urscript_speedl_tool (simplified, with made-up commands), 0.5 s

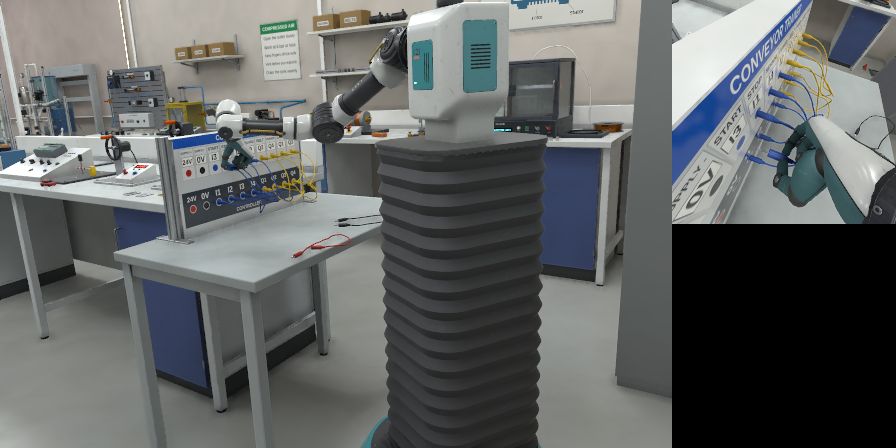R -370 273 1865, -43 90 6, 58 23 78, 1, tips 18 35 106, 19 56 108, 6 45 63, -10 44 56, -22 42 51. Base. Camera 1256, -1 25 97, 100 6 0

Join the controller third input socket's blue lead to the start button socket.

speedl(in_tool([0.030, -0.002, 0.015, 0.00, 0.00, 0.00]), a=5)
rq_move(255)
set_thumb([0.000, -0.001, -0.001])
set_index([0.000, 0.000, 0.000])
set_middle([0.000, 0.000, 0.000])
set_ring([0.000, 0.000, 0.000])
set_little([0.000, 0.000, 0.000])
set_base([0.000, 0.000, 0.000])
